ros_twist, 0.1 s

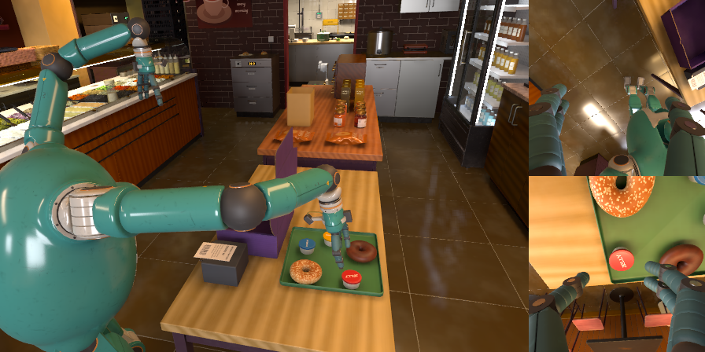R 565 -481 120, 14 -19 -97, 82 57 1, 73, tips 0 -46 145, 12 45 146, -12 45 146. L 395 283 466, 0 0 -100, 0 -100 0, 126, tips 0 75 145, 12 -74 147, -12 -74 147. Base. Camera -91 -983 751, 56 71 -43, 77 -63 -4

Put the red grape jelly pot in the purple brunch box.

right_twist: {linear: {x: 0.030, y: -0.024, z: -0.075}, angular: {x: 0.00, y: 0.00, z: 0.00}}
right_gripper: {position: 0.074}
right_thumb: {thumb_x: 0.000, thumb_y: 0.000, thumb_z: 0.000}
right_index: {index_x: 0.000, index_y: 0.000, index_z: 0.000}
right_middle: {middle_x: 0.000, middle_y: 0.000, middle_z: 0.000}
left_twist: {linear: {x: 0.000, y: 0.000, z: 0.000}, angular: {x: 0.00, y: 0.00, z: 0.00}}
left_gripper: {position: 0.126}
left_thumb: {thumb_x: 0.000, thumb_y: 0.000, thumb_z: 0.000}
left_index: {index_x: 0.000, index_y: 0.000, index_z: 0.000}
left_middle: {middle_x: 0.000, middle_y: 0.000, middle_z: 0.000}
cmd_vel: {linear: {x: 0.000, y: 0.000}, angular: {z: 0.00}}
